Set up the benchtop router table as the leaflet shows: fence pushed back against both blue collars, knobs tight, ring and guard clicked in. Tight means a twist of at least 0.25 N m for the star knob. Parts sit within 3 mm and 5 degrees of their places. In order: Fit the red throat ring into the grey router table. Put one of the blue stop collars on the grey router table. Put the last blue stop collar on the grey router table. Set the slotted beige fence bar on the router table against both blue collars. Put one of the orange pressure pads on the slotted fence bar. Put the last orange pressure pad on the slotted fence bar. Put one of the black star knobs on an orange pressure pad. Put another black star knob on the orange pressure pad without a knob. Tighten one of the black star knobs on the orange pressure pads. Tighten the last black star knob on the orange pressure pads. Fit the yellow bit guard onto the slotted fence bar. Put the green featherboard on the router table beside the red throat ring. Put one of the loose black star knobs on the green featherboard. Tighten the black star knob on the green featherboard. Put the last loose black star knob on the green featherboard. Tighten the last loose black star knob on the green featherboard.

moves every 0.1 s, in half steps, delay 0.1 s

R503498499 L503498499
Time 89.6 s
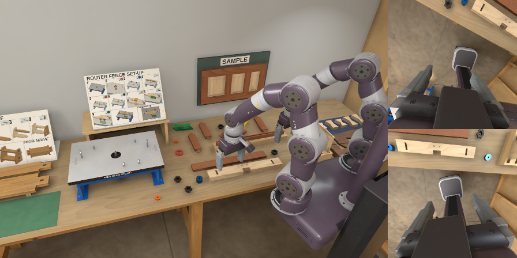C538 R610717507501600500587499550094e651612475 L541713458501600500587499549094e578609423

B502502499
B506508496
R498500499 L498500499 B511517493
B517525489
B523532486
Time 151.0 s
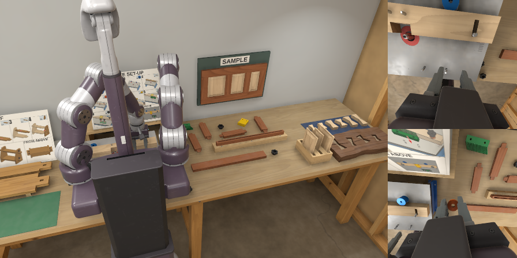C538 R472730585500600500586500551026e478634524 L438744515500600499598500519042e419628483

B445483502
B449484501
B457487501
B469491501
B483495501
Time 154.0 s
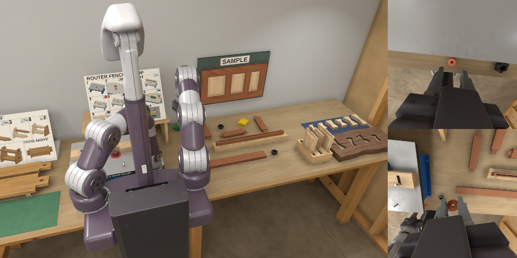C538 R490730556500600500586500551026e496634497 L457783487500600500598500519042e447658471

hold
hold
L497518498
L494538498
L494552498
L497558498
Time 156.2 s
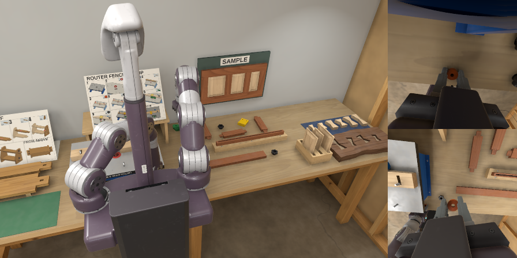C538 R490730556500600500586500551026e496634497 L457800487500600500598500519026e449674475

L499440497
L498436496
L498440496
L499452497
L500466500
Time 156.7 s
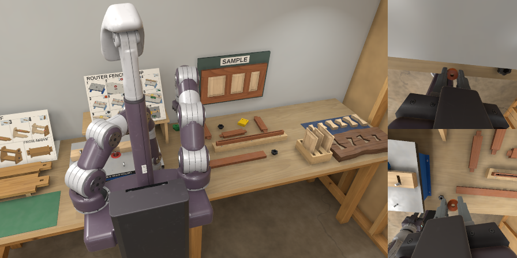C538 R490730556500600500586500551026e496634497 L456785487500600501598500519026e447660472

L498484499
hold
L499498497
hold
hold
hold
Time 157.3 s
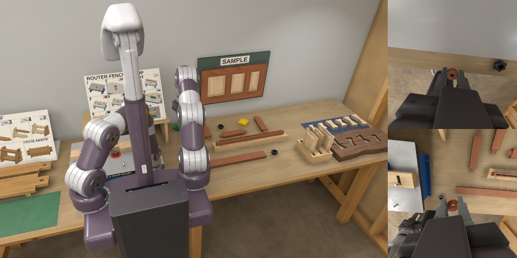C538 R490730556500600500586500551026e496634497 L457780487500600500598500519026e447656470

L498474499
L497446498
L497420498500498500500
L494404498
L485396505499498502500
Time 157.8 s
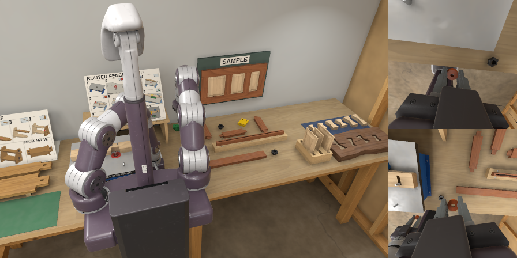C538 R490730556500600500586500551026e496634497 L456767487501600501598499520026e444647467

L474398514499498502500
L458408528499498502500
R495498497 L444420538499496502500
R472502492505500503500 L429440547
R445508486508500505500 L418458554499498502500
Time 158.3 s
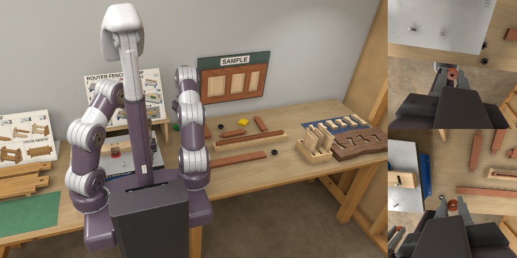C538 R489730556499600501586500551026e496635497 L447743494501600500597499522026e432629458

R418512480513502506500 L413476558501498503500
R398514477516502508500 L412488559501498503500
R390514474518500512500 L409494560502498501500
R390516474517500514500 L407498559502498501500
R395516475517500511500 L406498553502498504500
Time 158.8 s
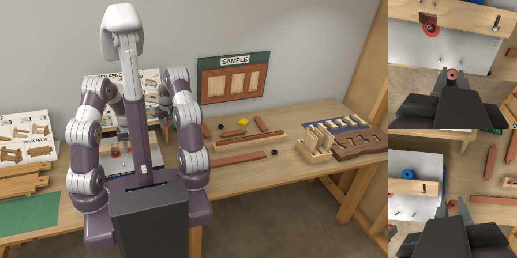C538 R464734551493599515586499551026e486632492 L424739511501600500597499524026e419629464

R399516475517500511500 L404498545502496504500
R414518478515500510500 L400498537
R433522483511500509500 L394500527
R459526490506500506500 L394500517501498503500
R484526495 L394498510
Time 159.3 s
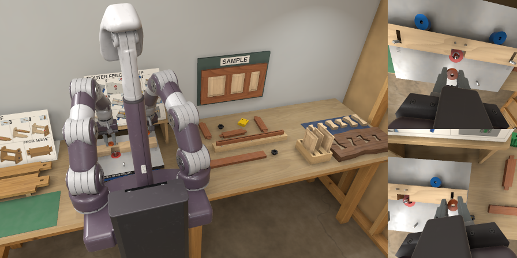C538 R441740547485595527586499551026e475635488 L398739522501600500597499526026e405634470

R498516496502500501500 L394498503501498503500
R501504498 L393498495
L396498492502498501500
L401500491
L417506492499498502500
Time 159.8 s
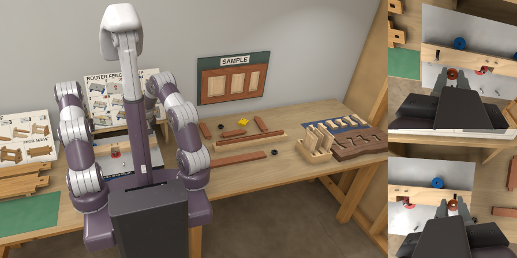C538 R440743546485595528586499551026e473637488 L370739522501600501596499527026e390638471

L435512494
L462520497501498503500
L485524497
L498514496
hold
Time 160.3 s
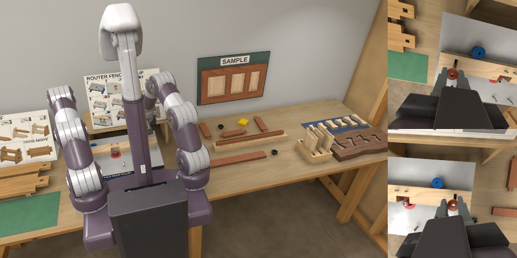C538 R440743547485595528586499551026e473637488 L357744522500600500596500529026e382643472

hold
hold
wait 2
R504500498 L504498500
R507500497
hold
